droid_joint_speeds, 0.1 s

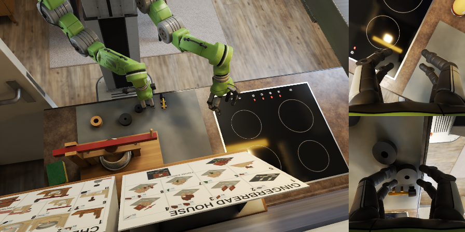R joints -39 -8 57 61 56 -131 -89, 416 118 28, 0 19 -98, -100 5 1, 48, tips 19 -30 146, 18 34 146, -18 30 146, -18 -30 146. L joints 25 -13 79 55 39 -117 130, 555 418 148, 40 18 -90, 43 -90 0, 61, tips 18 39 147, 18 -38 147, -18 -39 147, -18 38 147. Torso joints 772. Base. Camera 934 41 1057, -37 16 -91, 20 97 9

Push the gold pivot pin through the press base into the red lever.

[0.00, 0.02, 0.09, -0.05, 0.10, -0.14, 0.01, 0.64, 0.000, 0.000, 0.000, 0.000, 0.000, 0.000, 0.000, 0.000, 0.000, 0.000, 0.000, 0.000, 0.00, 0.00, 0.00, 0.00, 0.00, 0.00, 0.00, 0.52, 0.000, 0.000, 0.000, 0.000, 0.000, 0.000, 0.000, 0.000, 0.000, 0.000, 0.000, 0.000, 0.000, 0.000, 0.000, 0.00]
